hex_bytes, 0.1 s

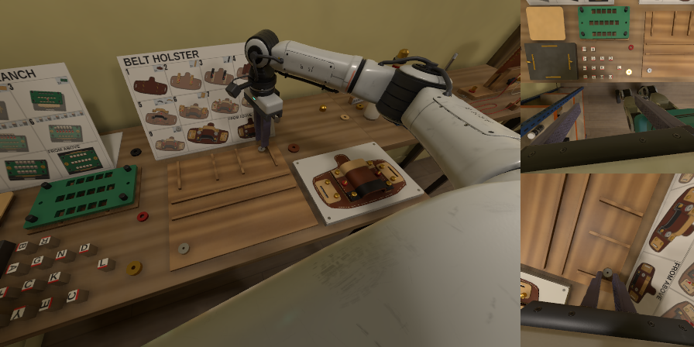R 6 422 468, 0 100 0, -48 1 87, 25. L -378 159 0, 0 100 0, 90 0 43, 128. Base. Head -25 52. Camera 473, 0 79 62, 100 0 0

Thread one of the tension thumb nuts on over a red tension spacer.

7FC801809800800800CE6800800800800800800000800800800800800
